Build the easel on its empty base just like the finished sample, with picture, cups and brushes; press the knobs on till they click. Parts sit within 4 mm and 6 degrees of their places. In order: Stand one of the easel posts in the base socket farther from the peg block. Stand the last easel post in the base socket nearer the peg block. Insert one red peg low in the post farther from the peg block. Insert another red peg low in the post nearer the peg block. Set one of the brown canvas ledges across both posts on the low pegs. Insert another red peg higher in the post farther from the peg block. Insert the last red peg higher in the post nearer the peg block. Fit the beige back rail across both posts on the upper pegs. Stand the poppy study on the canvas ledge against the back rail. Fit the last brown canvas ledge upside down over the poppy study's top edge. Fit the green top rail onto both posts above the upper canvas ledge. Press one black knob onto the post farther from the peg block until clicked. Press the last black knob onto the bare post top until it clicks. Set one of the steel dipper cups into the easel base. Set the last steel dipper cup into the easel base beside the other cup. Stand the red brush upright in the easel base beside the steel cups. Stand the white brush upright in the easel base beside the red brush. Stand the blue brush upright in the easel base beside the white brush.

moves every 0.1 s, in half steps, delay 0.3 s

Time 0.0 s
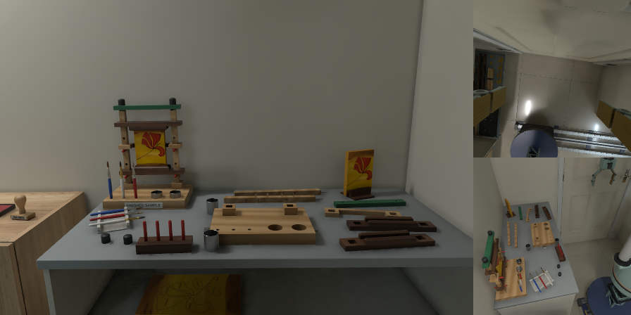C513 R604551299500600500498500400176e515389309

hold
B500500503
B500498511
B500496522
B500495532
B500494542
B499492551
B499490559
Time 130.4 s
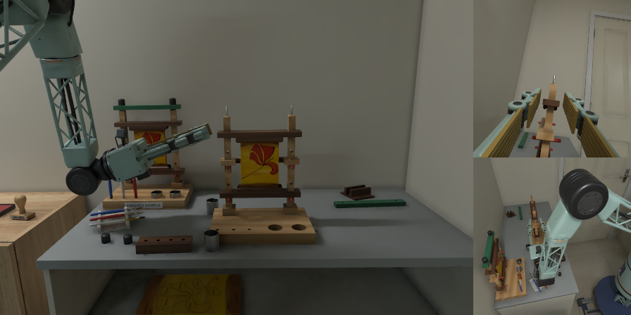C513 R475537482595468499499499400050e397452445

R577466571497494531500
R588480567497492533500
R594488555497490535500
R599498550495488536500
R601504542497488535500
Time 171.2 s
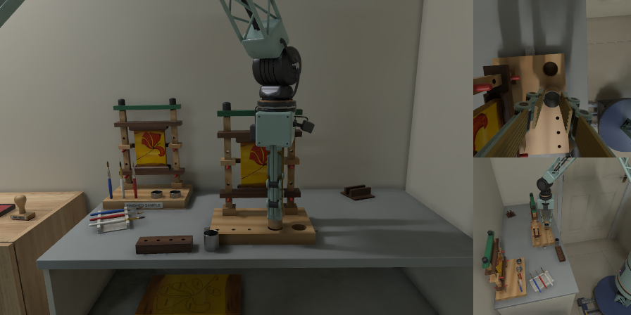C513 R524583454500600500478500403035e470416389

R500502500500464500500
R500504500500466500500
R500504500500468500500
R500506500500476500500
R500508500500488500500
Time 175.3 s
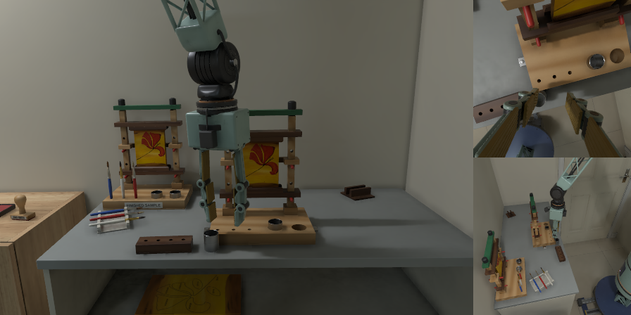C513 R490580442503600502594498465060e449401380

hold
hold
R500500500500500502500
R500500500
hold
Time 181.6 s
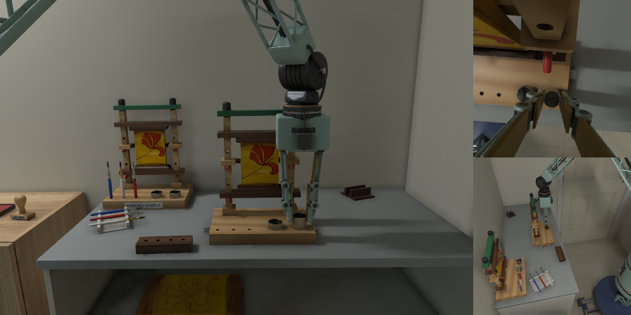C513 R539586454500600500600500492034e480422390

R500512500
R500510500
R500506500
hold
R500500500500498500500
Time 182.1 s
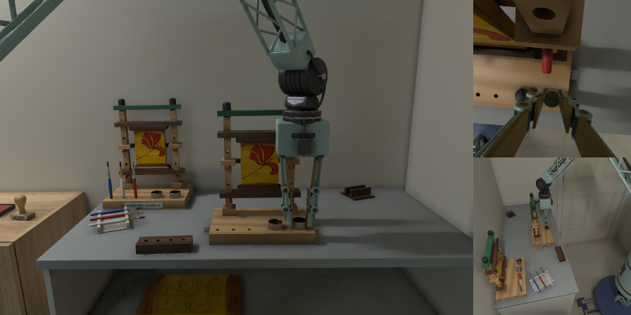C513 R539589454500600500600500492034e481423391

hold
hold
R500500500500500500512
hold
hold
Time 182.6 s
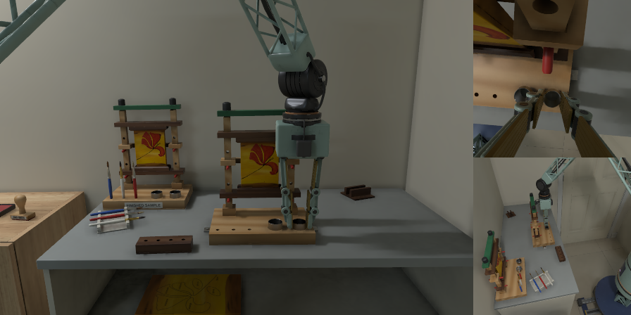C513 R539589454500600500600500493034e481423391

hold
hold
hold
R500482500
R496464499500502500500
R478452494501506496500
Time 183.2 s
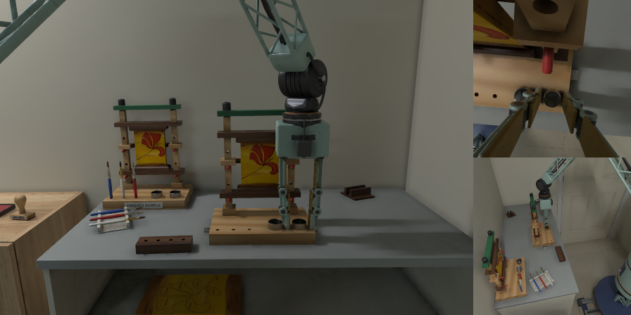C513 R539589454500600500600500493047e481423391

R459454490501512494497
R430456487502522491500
R411464487502530489494
R397468488502534491500
R396472492503536495496
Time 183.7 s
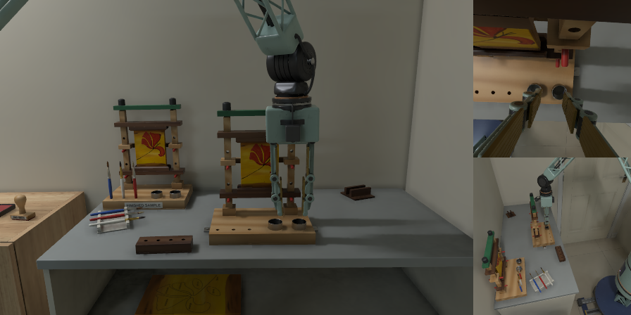C513 R530578452504600502598496483044e470413385

R395478498502536500500
R392484503501536504496
R393490509498536509500
R392494513497536513497
R394500519496534517500
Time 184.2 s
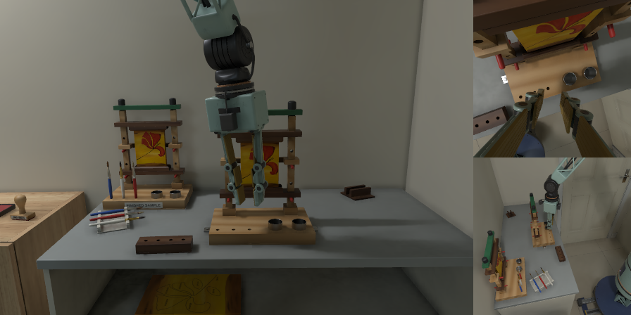C513 R501571450512599502587491451032e449401380

R394504523494532520497
R396508529491532523500
R397512533487530525497
R401514536486526528500
R402516540486524530497
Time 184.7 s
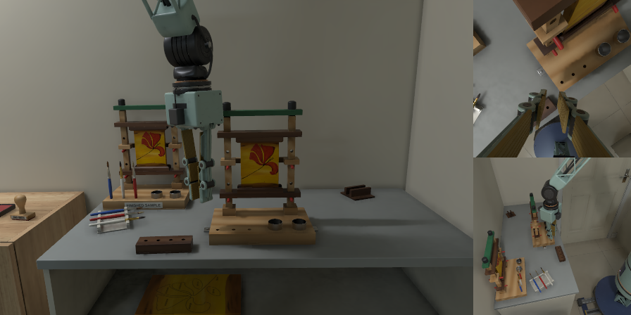C513 R472571455500600496567497426026e438400385

R405518543486522532500
R407520545486520532500
R410522546485518534500
R410522548486516538500
R415524551488514539500
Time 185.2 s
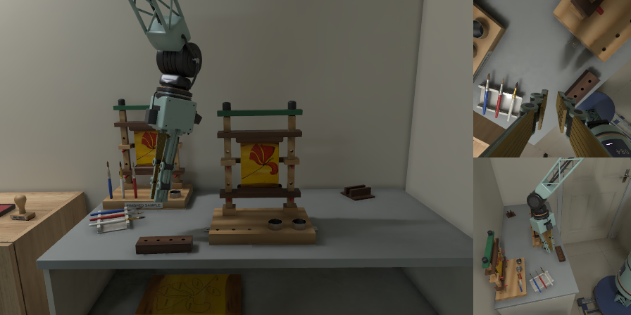C513 R446575465476596484549498413020e437410400

R415522551488514539500
R415524553490512539500
R421524552492510537500
R439518542494508530500
R459514529497506523500
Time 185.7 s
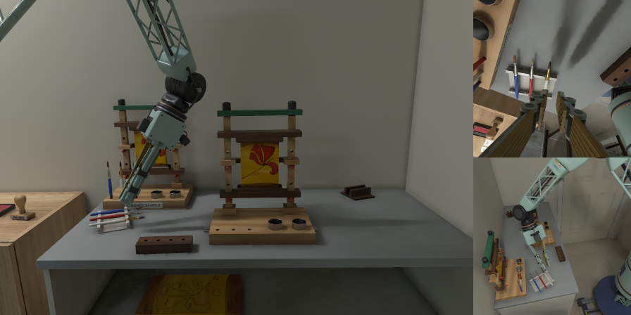C513 R422581478447581476538497408020e440427420

R481506514
R495502507
R500500502503502505500
hold
hold
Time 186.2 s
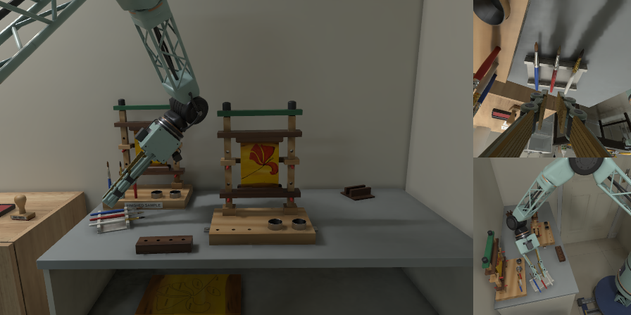C513 R412583484435571475535499406020e442437428

R500512500
R500528500
R498538500
R498538500
R500534500
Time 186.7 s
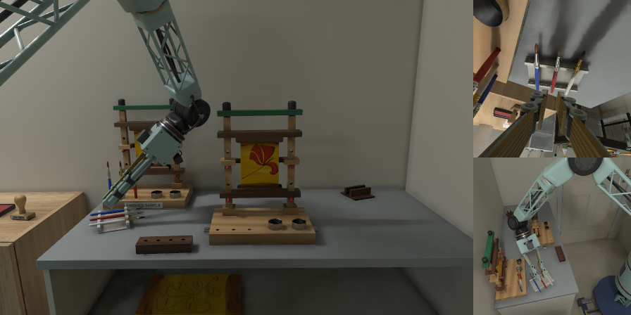C513 R412587484433570475535500406020e443439430

R500528500
R500516500
hold
hold
R500498502500500498480
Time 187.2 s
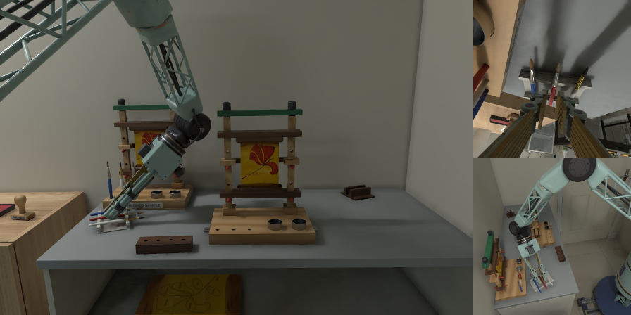C513 R411595484433570475535500406020e444445433

hold
R500500500
hold
hold
hold
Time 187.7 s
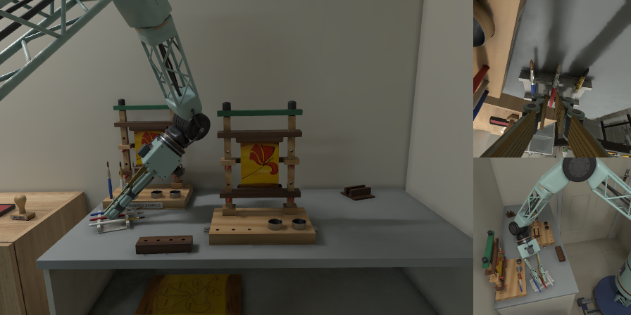C513 R412595484434571475535500406009e444444433

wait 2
R502484500
R507466496501502496500
R527456482503504485500
R547458469504506472500
R558460465503506465500
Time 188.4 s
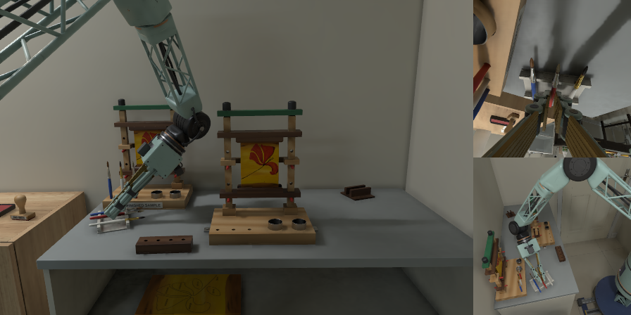C513 R412591484434571476534500406008e443441431

R560464465502506463500
R560470465502506461500
R560472466502506461500
R561474468502504461500
R563476468502504461500
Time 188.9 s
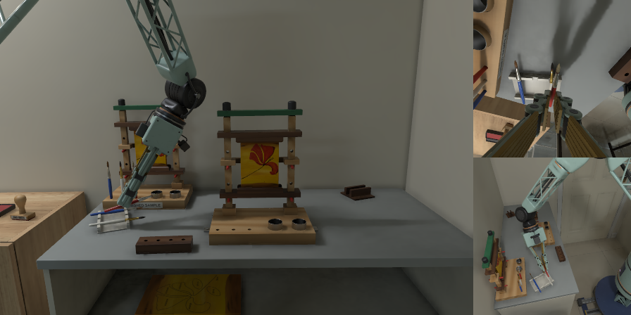C513 R427581475455588484526496403008e439420413

R563480470502506461500
R563482470501506459500
R565484470501506459500
R565484471503506458500
R568486473504506460500
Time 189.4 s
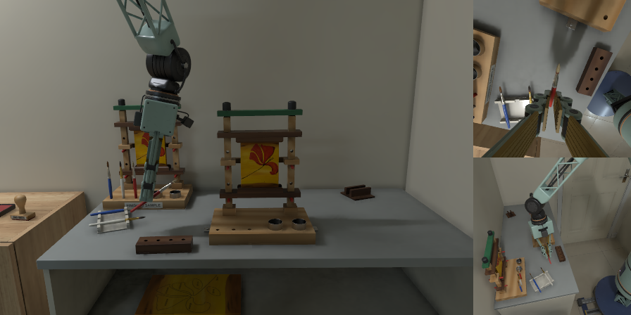C513 R445575467486598490517492402008e432406397

R568488473504506460500
R570492475503506458500
R571494477503506458500
R575496478503506458500
R577498479504504460500
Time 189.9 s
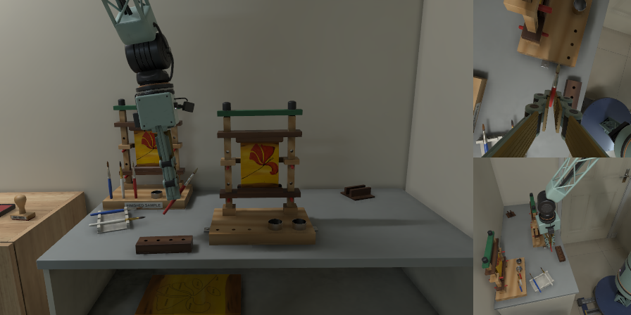C513 R463571459519598494508493401008e426400389

R578500481504504460500
R581504485503504458500
R585508488503504458500
R588514491504504460500
R579514495505502464500
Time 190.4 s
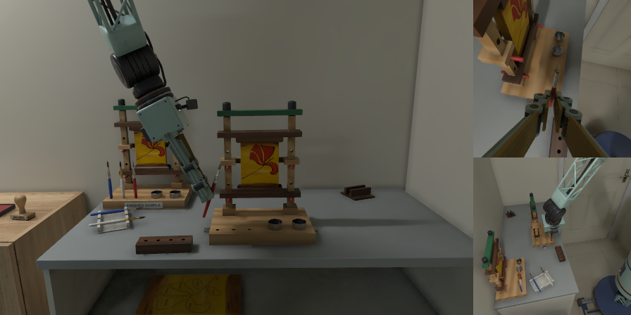C513 R485571453550587497501496400008e425401391

R564516501504502471500
R535520503502500481500
R513524501
R500516500
hold
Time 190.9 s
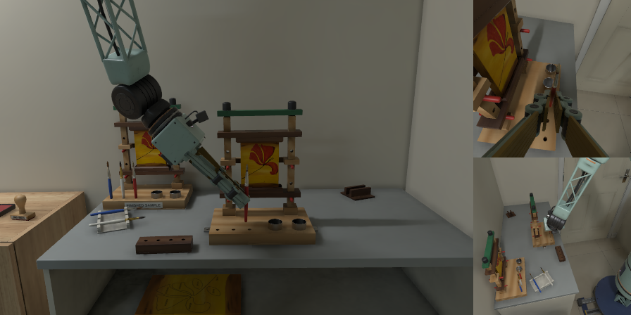C513 R503575452570572498498500400008e429409402

hold
R500500500500500502500
hold
hold
hold
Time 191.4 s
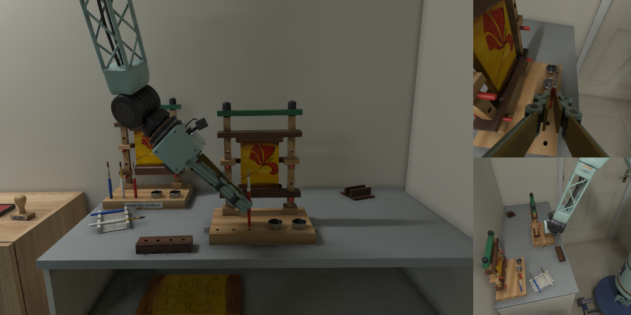C513 R503578452571571499498500400008e430411404

R502504500
R500508502
R500510502
R500510500
R500510500
R500512500
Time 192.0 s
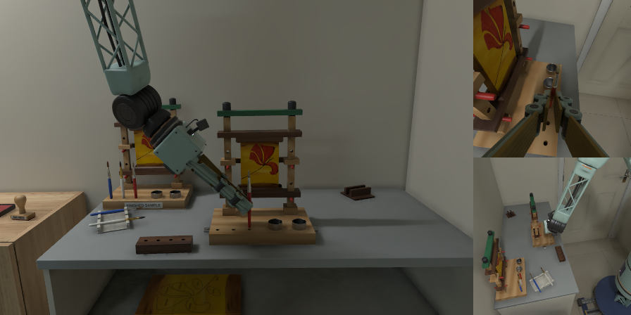C513 R503579452570571499498500400008e430412405

R500512498
R500510500
R500508500
R500510500
R500510500
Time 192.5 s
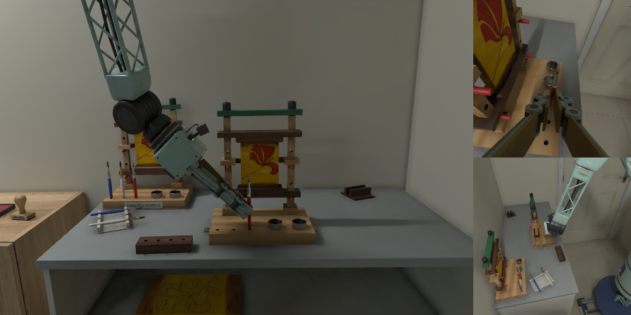C513 R503582452571571499498500400008e431414408

R500510500
R500512500
R500512500
R500510500
hold
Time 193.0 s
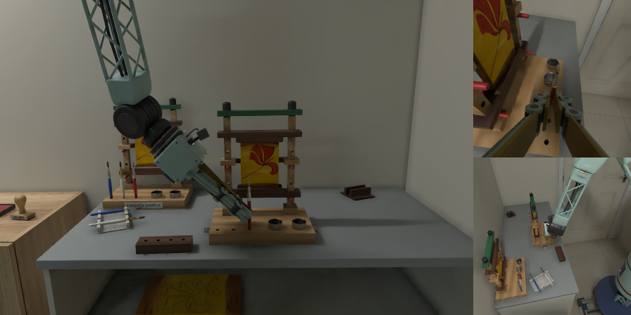C513 R503584452570571499498500400008e431416410

hold
R500502500500500500512
hold
hold
hold
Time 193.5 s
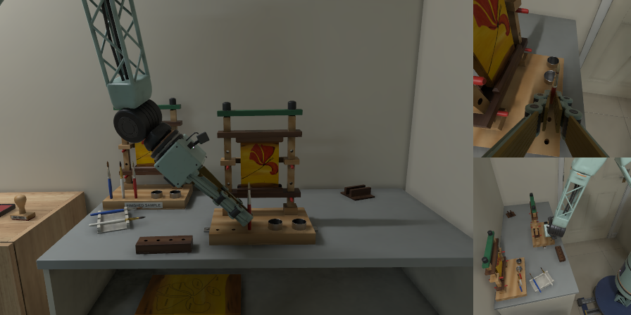C513 R503586452571571499498500400011e432417411

hold
hold
R487486499
R473474500
R460466503500500502500
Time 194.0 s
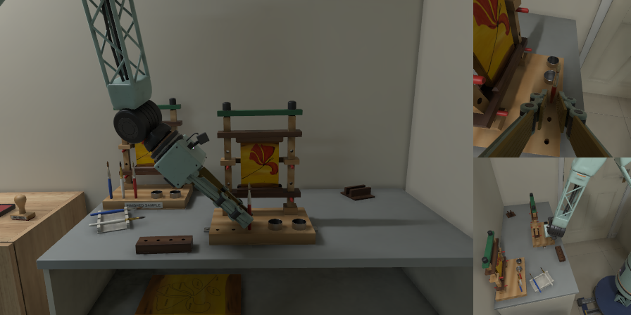C513 R503586452571571499498500400021e432417411

R450470505497500507500
R432476509494500518500
R417490516490498529500
R414498519489498535500
R417500522492496537500
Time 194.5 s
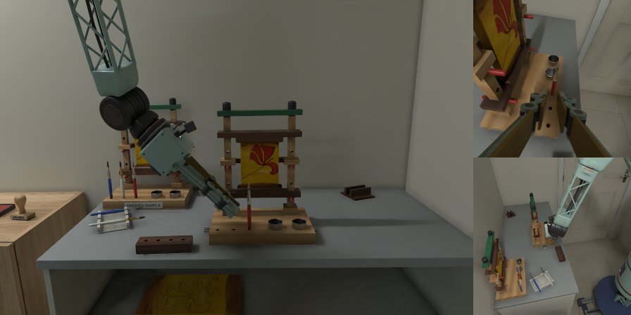C513 R489578454565576497499497400021e424410404

R423500523492494539500
R427504522492494539500
R429506523494494540500
R431504523496494540500
R433504523496494540500
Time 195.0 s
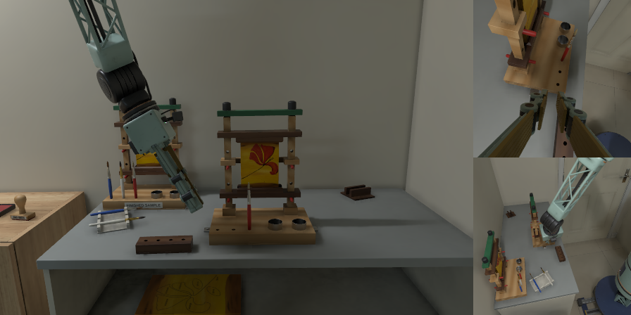C513 R467579459539592492506489401021e420405398

R433506523495494542500
R437506522497494542500
R437506522497492542500
R435506520497492542500
R437508522497494542500
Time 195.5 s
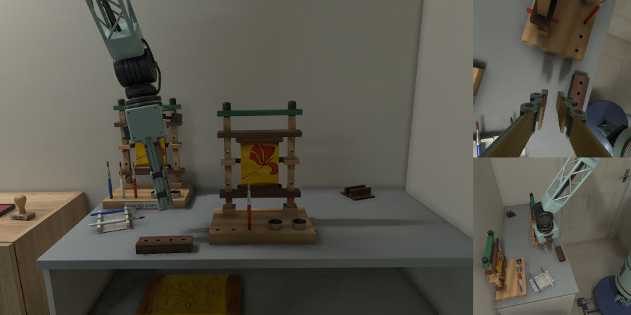C513 R450579464510599489515488402021e424406399

R437508520498494539500
R435508522499492541500
R435508520499492541500
R437508520499494541500
R435508520498494539500
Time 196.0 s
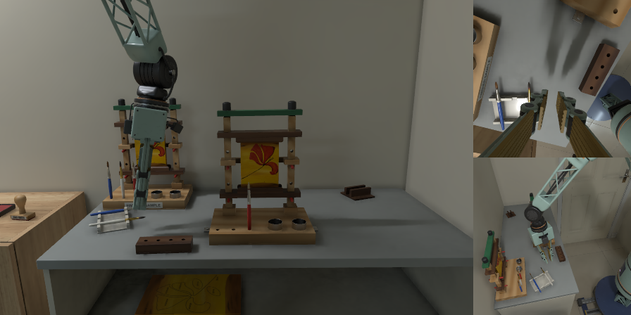C513 R432581469478596485526491404021e430412406

R440510517498494537500
R452508514499496531500
R469506509501498522500
R484502503
R496502501
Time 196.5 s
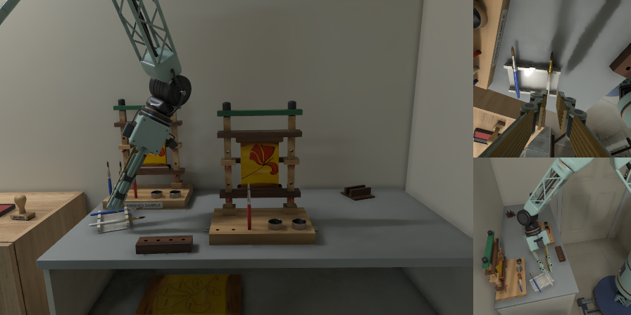C513 R415583474449584480535498406021e435422416

hold
R500500502500500502500
R500500500
R500504500
R500514500
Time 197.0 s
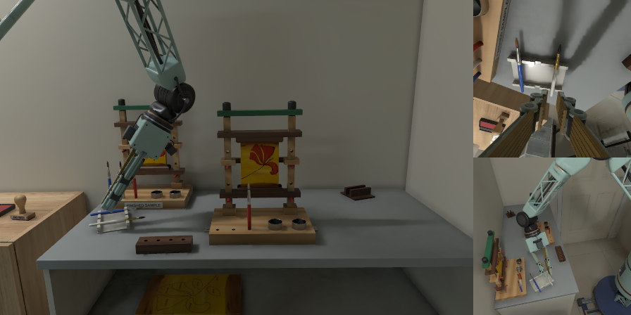C513 R414583475446582480535500406021e436424418

R500528500
R500536500
R500538500
R500534500
R500528500
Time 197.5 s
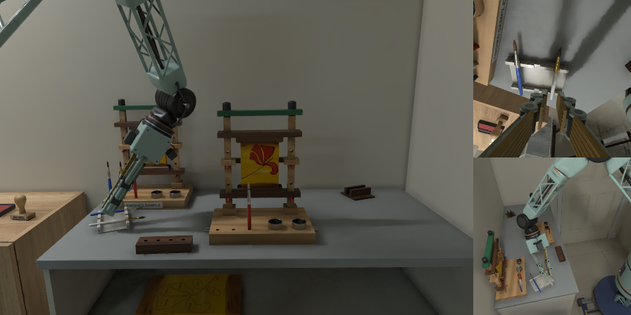C513 R414588475446582480535500406021e437427420

R500516500
R500506500
hold
R500500500500500500479
hold
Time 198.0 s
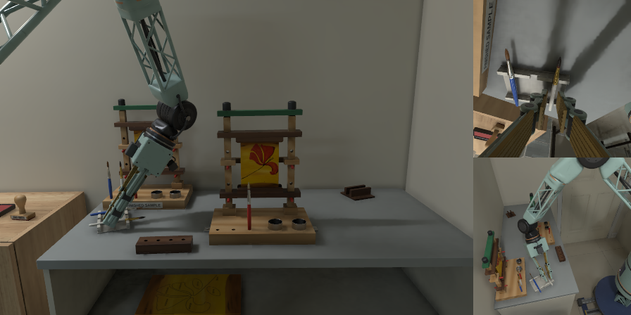C513 R414595475446582480535500406021e439431424

hold
hold
hold
hold
hold
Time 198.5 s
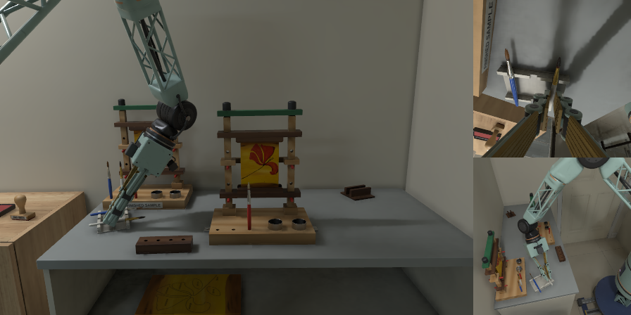C513 R414595475446582480535500406008e439431424

hold
R502484500500502498500
R509468496499502496500
R532462487501504484500
R555468480500508473500
R564468476501512465500
R565472480500512461500
R561472481499510459500
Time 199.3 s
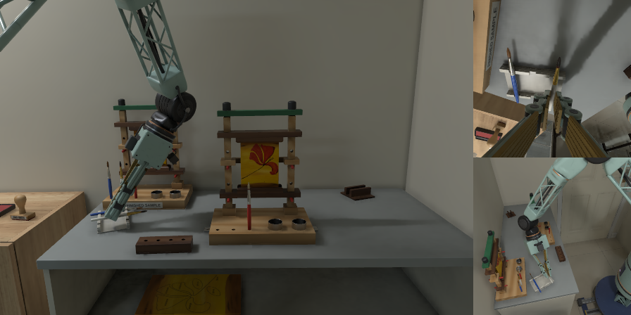C513 R419588473452586482532498405008e437422416

R562474483499510459500
R558476483499510459500
R556480484497510460500
R556480484497510460500
R556480486499510459500
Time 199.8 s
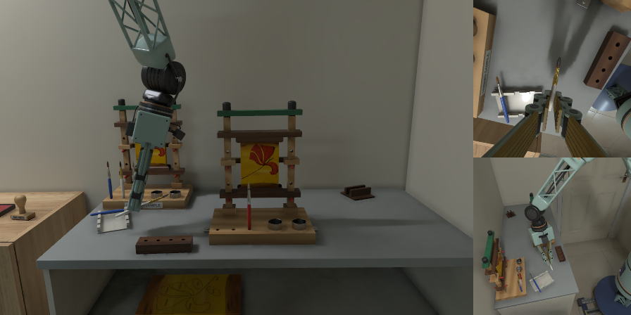C513 R436581467480597488518491402008e430409402

R554482486499510459500
R555486488499512459500
R555486488500512461500
R555488488499510459500
R555490488499510459500
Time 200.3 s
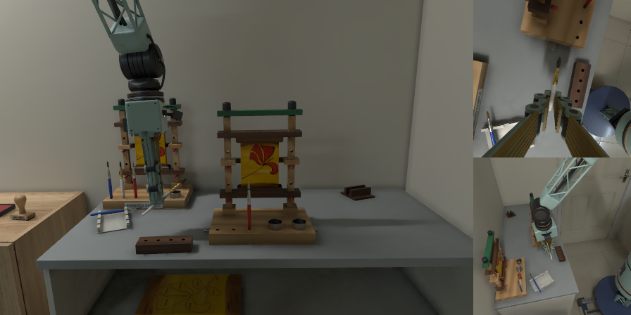C513 R451576463512599488504488401008e422404396

R555492490499510459500
R557494488499510459500
R557496488499510459500
R561500487499512459500
R565504486499512459500
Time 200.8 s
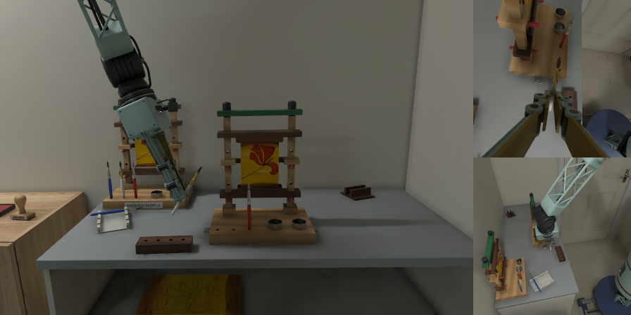C513 R466573460543589486489490401008e417406399

R568508485499510459500
R570510485499508459500
R566514484498508464500
R556518486498506472500
R533522491498502482500
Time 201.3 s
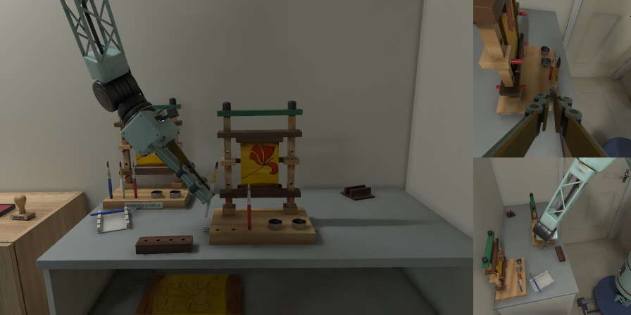C513 R484573456568570480476496403008e417415412

R511524496
R500516500
R500508500500500500500
hold
hold
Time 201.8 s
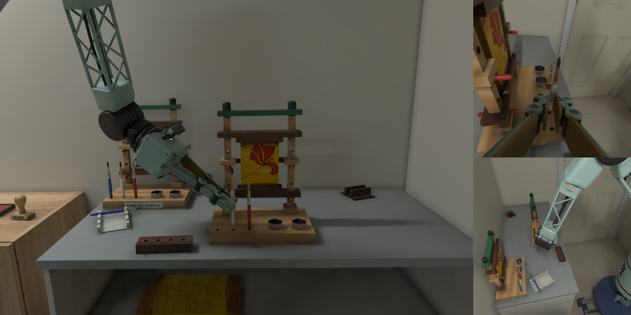C513 R493578453579557477472500404008e419424421

hold
R500502500
R500504500
R500508500
R500510500
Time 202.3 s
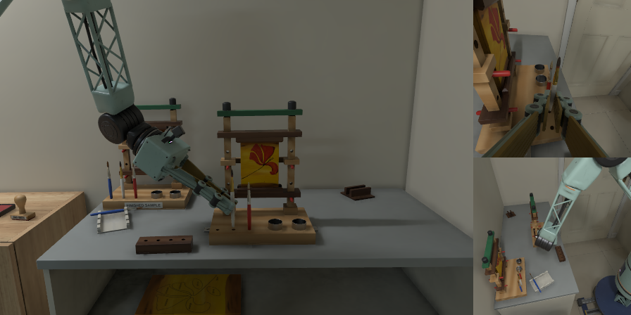C513 R493579453578558477472500404008e419424421

R500510500
R500510500
R500510500
R500510500
R500510500
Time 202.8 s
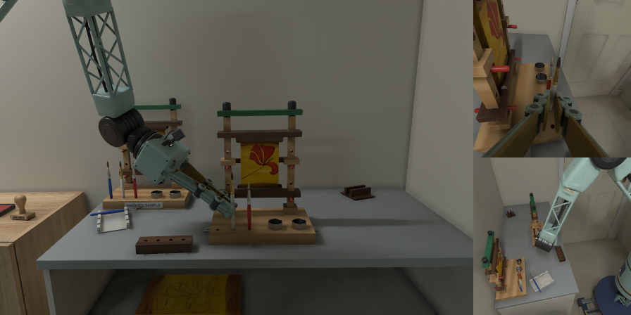C513 R493581453579557477472500404008e420426423

R500512500
R500512500
R500510500
R500508500
R500510500
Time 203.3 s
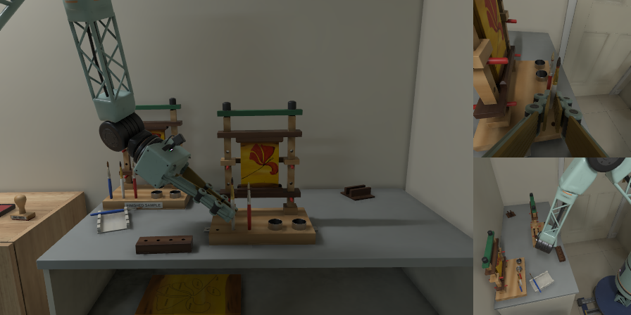C513 R493584453579557477472500404008e420428425

R500510500
R500510500
hold
hold
hold
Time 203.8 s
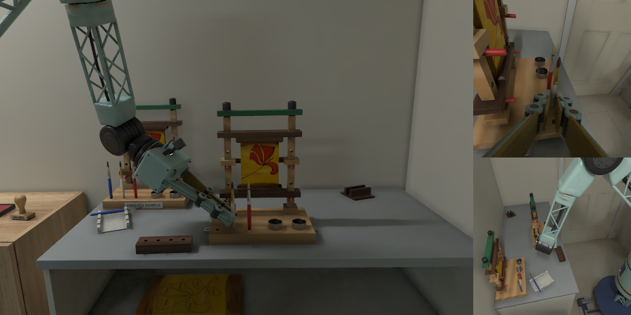C513 R493587453579557477472500404008e420430427

R500502500500500500512
hold
hold
hold
hold
hold
